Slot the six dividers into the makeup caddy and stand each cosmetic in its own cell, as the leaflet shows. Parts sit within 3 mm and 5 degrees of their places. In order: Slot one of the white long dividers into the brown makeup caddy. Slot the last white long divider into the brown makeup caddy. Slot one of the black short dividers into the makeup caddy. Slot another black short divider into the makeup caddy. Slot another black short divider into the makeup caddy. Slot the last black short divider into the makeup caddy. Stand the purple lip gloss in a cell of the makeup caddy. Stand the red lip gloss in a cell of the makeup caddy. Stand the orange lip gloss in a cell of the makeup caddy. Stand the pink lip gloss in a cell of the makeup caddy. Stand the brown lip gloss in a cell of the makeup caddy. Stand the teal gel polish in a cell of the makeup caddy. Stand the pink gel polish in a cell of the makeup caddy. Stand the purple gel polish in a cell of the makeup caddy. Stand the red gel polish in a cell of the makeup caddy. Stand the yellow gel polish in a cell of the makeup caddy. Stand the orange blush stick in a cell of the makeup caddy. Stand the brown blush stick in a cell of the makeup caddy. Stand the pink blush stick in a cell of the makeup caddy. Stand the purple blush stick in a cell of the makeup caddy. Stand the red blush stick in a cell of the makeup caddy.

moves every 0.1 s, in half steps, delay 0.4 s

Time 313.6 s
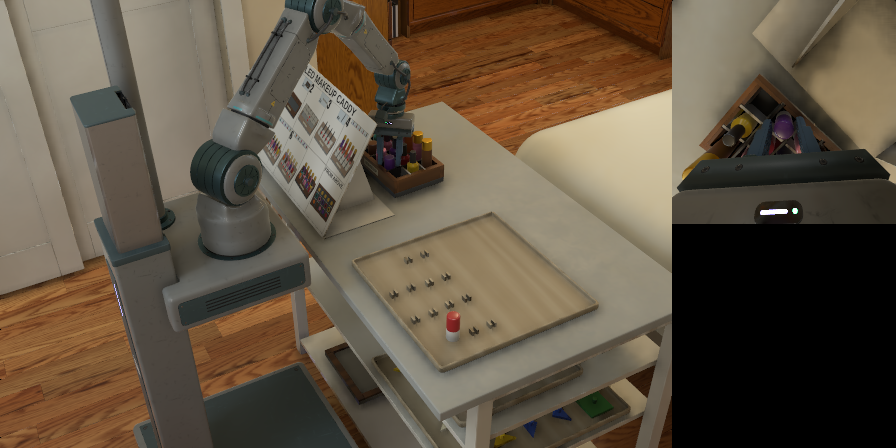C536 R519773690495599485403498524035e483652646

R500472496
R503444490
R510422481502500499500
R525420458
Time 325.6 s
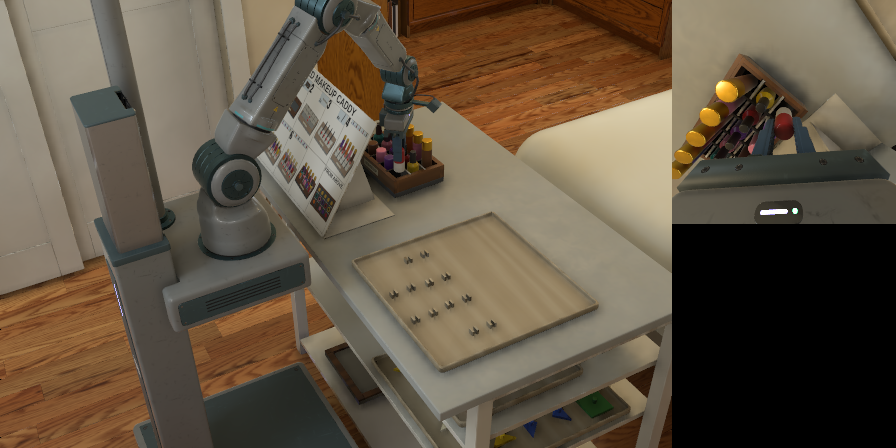C536 R525764681500600500471500404025e491644624

hold
hold
R499502496
R497504497
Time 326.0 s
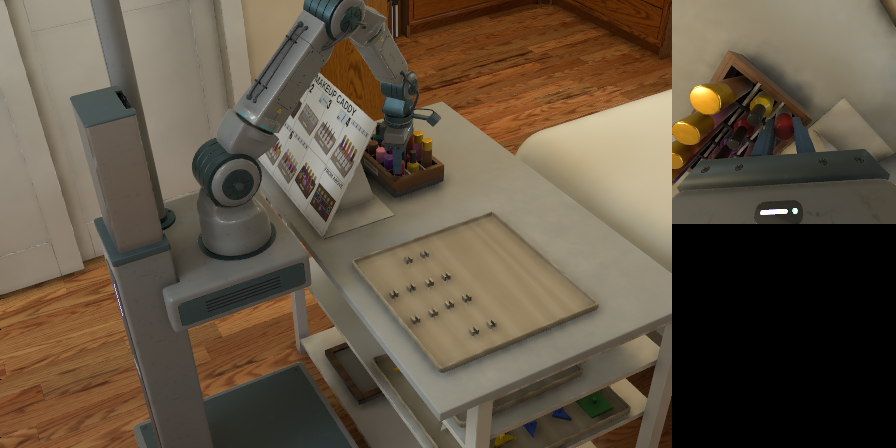C536 R525771681500600500471500404025e493647627

R499506496
R501508497501500502510
R501508497
hold
hold
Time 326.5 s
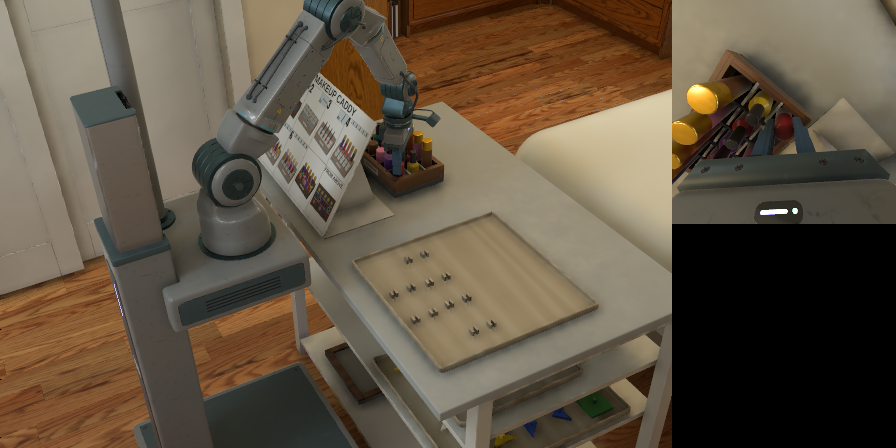C536 R525772681500600500471500404025e493647627

R501498497
R501490497
R501476497
R501450497
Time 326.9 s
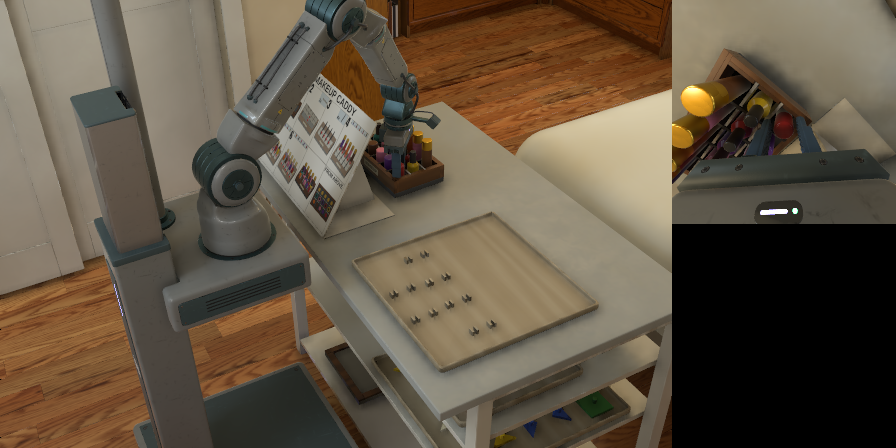C536 R525773681500600500471500404035e494648627

R502424495
R510406492
R517402489498500501535
R532418482
